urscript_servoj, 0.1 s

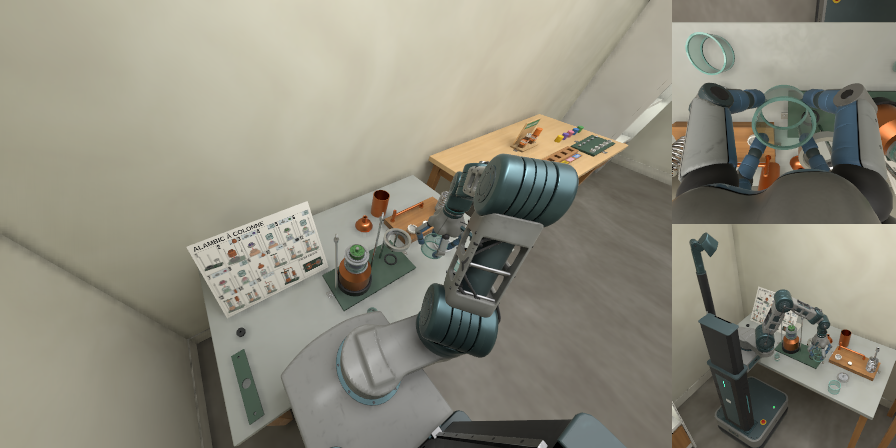R joints 103 -52 17 116 0 47 -96, 240 -431 190, 0 -1 -100, 71 70 0, 73, tips 0 -46 156, 46 0 157, 0 46 157, -46 0 157. Torso joints 587. Base. Camera 7 123 837, 57 -34 -75, -51 -86 0
servoj([1.8019, -0.9156, 0.2960, 2.0199, 0.0049, 0.8203, -1.6719])
rq_move(139)
set_thumb([0.000, -0.046, 0.156])
set_index([0.046, 0.000, 0.157])
set_middle([0.000, 0.046, 0.157])
set_ring([-0.046, 0.000, 0.157])
set_torso([0.587])
set_base([0.000, 0.000, 0.0000])

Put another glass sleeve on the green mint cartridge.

servoj([1.7210, -0.9105, 0.2383, 1.9544, 0.0003, 0.9476, -1.5943])
rq_move(162)
set_thumb([0.000, -0.025, 0.150])
set_index([0.012, 0.000, 0.145])
set_middle([0.000, 0.012, 0.144])
set_ring([-0.012, 0.000, 0.144])
